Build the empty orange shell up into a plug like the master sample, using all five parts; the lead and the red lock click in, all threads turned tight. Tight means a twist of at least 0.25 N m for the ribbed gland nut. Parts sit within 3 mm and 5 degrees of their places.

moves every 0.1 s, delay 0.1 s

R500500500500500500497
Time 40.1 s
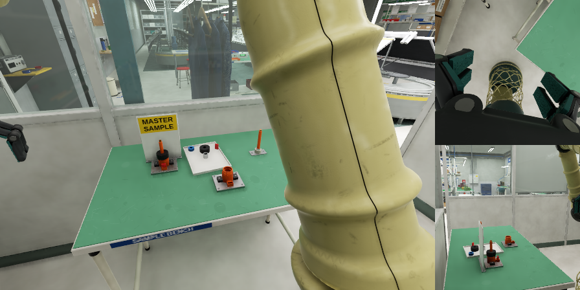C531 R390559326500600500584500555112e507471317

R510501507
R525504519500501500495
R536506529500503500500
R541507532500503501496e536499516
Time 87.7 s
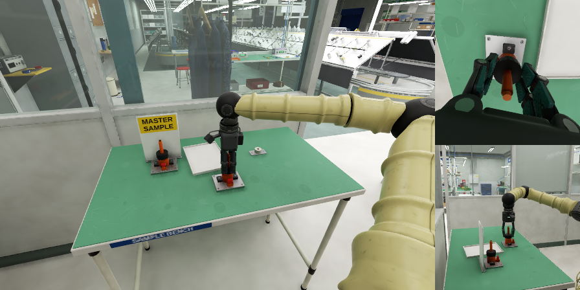C531 R511615401500600500506500600045e624553361

R499501499500549500500
R499500499500550500500e500499500
R499500499500550501500
R499500499500550501500
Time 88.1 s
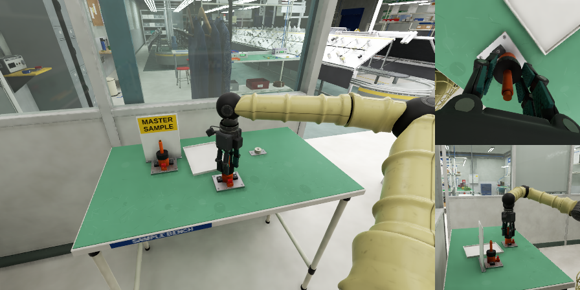C531 R511615401500600500572500569045e624553361

R499500499500549500500
R499500500500550500500e500500500
R500500500500550501500
R500500500500550501500
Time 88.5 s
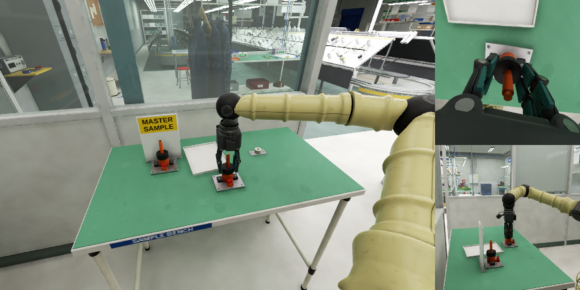C531 R511615401500600500600500500045e624551361

R500500499500549501500
R500500499500549501500
R500500499500549501500e501499499
R500500499500549501500
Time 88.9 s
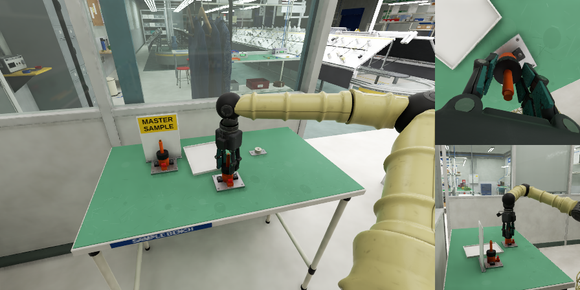C531 R511615400500600500572500431045e623548360

R500500499500549501500
R500500499500549501500e501498498
R501500499500538501500
R501500499500518500500
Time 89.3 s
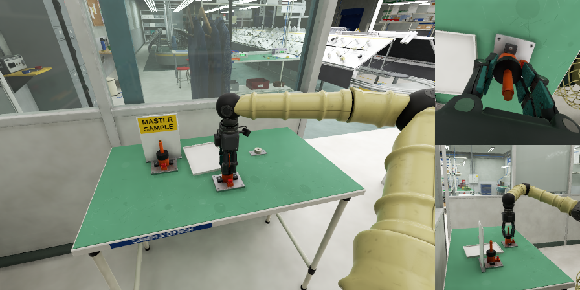C531 R511615401500600500506500400045e623547360

R501500499500504500500
hold
hold
R500500499
R499500500500500499514
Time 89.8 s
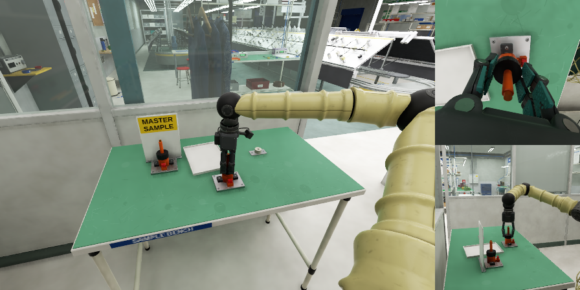C531 R511615401499600500489500401045e624547359

hold
hold
hold
R499499499500496500500
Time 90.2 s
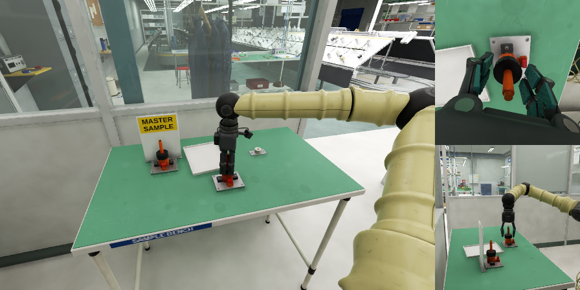C531 R511615401500600500489500401060e623546360

R499499499500479500500
R500500500500460500500e502507501
R500500500500451500500
R500500500500450500500
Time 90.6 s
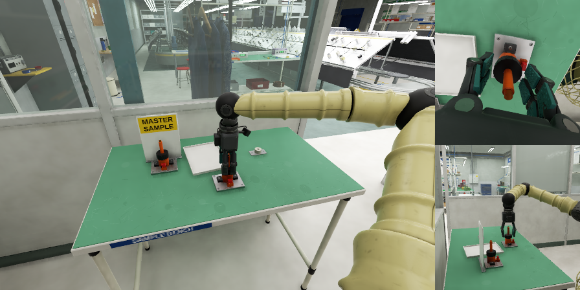C531 R511615401500600500521500402060e623547360

R499499499501450500500e501505501
R499499499501451500500
R500500500500451500500
R500500500500451500500e500505501
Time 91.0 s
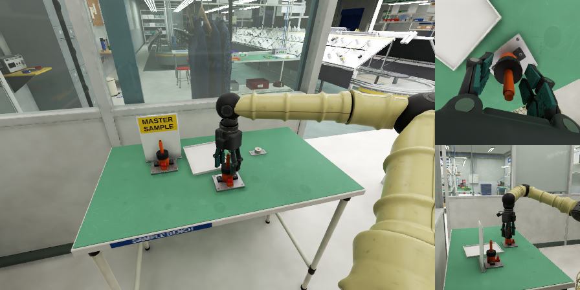C531 R510615401500600500583500444060e624549360

R499499499500450500500
R499499499500450500500
R500499500500450499500e500504502
R500500500501450499500
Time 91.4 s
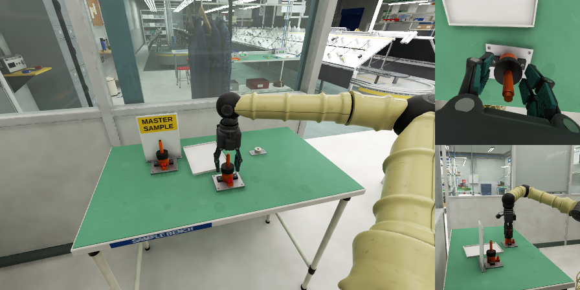C531 R510615401500600500599500516060e624551360

R500500500500450500500
R500500499500451500500
R499500499500451500500e501505501
R499500499500451500500
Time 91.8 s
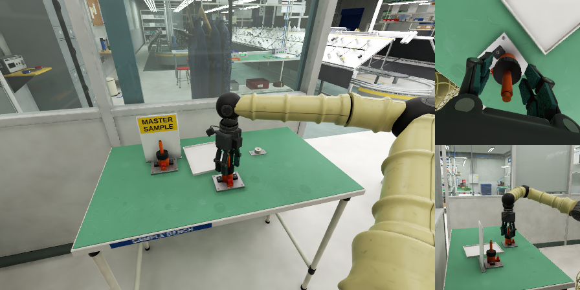C531 R511616401500600500560500580060e624552361

R500500500501450500500
R500499500501450500500
R499499499500451500500e500504501
R499500499500451500500
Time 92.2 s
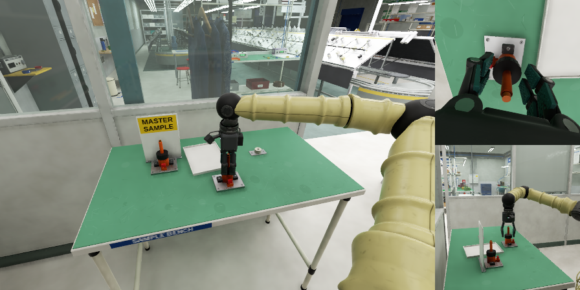C531 R511616401500600500488500599060e624554361

R500500500500451500500
R500499500501451500500e500504501
R499499499501451500500
R500500499500450499500
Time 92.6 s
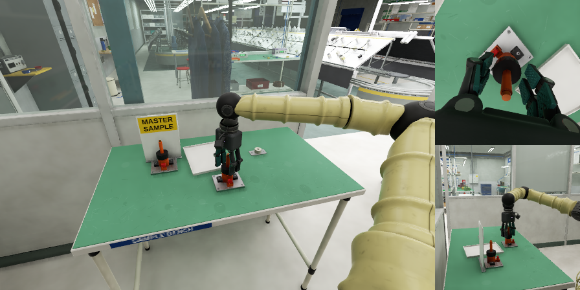C531 R510616401500600500424500565060e624555361

R500499500500450499500
R499499499500450500500e500505501
R499499499500450500500
R500500500500450500500
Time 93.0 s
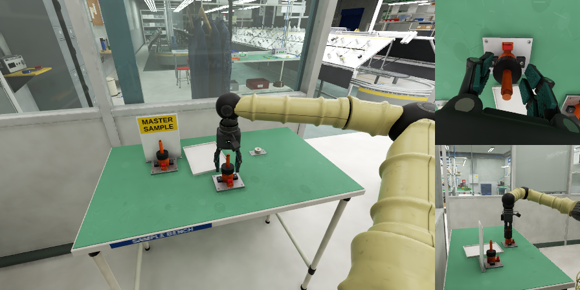C531 R511615401500600500400500494060e624556362

R500500500500451500500
R500500499500451500500
R499500499500451500500e501505501
R499499500500462500500
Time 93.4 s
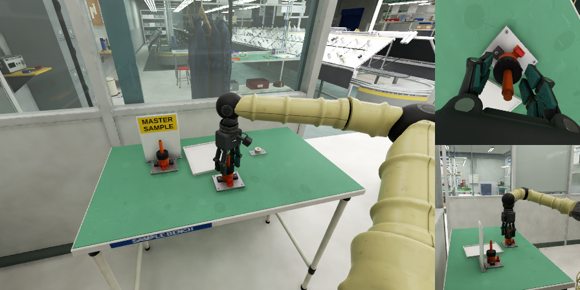C531 R511615401500600500432500427060e624557362

R500500500500481500500
hold
hold
R500499500500501500473
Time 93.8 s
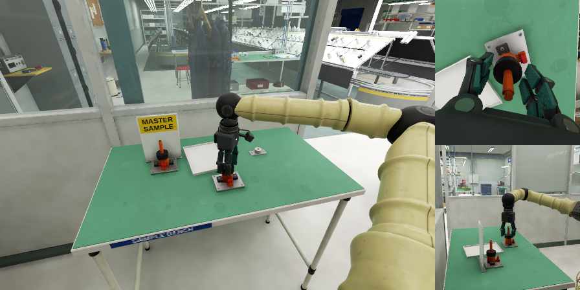C531 R511616401500600500461500408060e624558362

hold
hold
R499500499
hold
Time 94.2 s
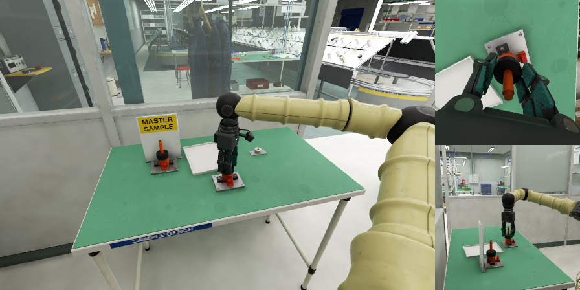C531 R511615401500600500461500408046e624558362

hold
R499500499500511500500
R500500499500531500500
R499500499500546500500
R499500499500550500500
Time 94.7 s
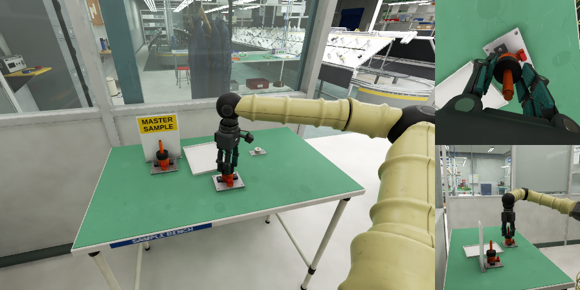C531 R511615401500600500441500419046e624558362

R499500499500550500500e500500500
R499500499500550500500
R499500499500549500500
R499500499500549500500
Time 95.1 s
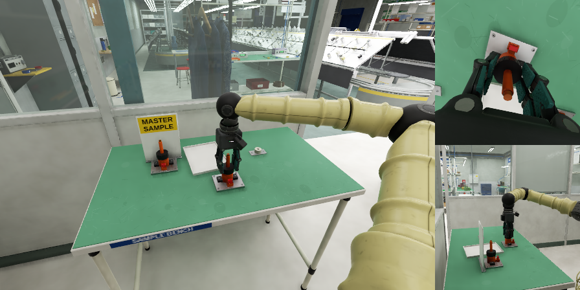C531 R511615401500600500402500482046e624557362

R499500499500550500500e500500500
R499500499500550500500
R498500499500549501500
R498500500500549501500
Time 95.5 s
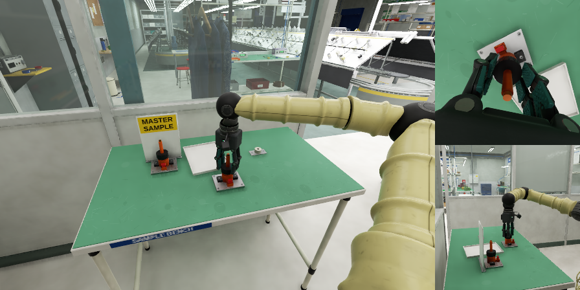C531 R511615401500600500416500555046e624555361

R498500500500550500500e501499500
R498500500500550500500
R498500500500550501500
R498500500500550501500
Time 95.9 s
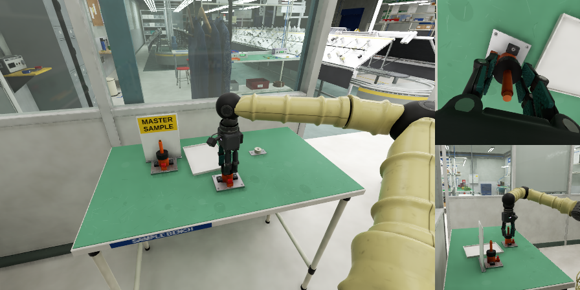C531 R511616401501600500477500597046e624554361

R498500500500550501500e499499500
R498500500500549501500
R499500500500549501500
R498500500500550501500
